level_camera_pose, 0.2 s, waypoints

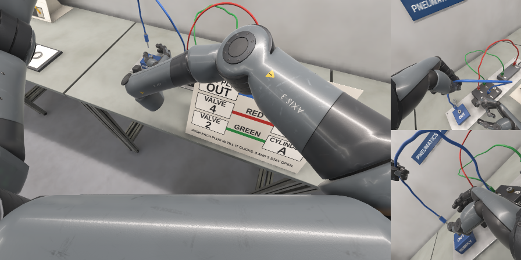R -166 406 563, -54 5 84, 84 -5 54, 38, tips 17 20 123, 26 74 125, 6 74 125, -13 40 67. L -168 218 621, 28 94 -18, -59 2 -81, 0, tips 16 -43 124, 24 -51 125, 6 -46 124, -14 -43 57. Base. Head 0 62. Camera 560, 0 88 47, 100 0 0
R459601391446505584584495554038t500500500i500500500m500500500r500500500 L458555405528594482441502419000t500500500i500500500m500500500r500500500 B500500500 E500500

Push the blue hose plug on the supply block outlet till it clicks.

Lt506470485i498518492m500513491
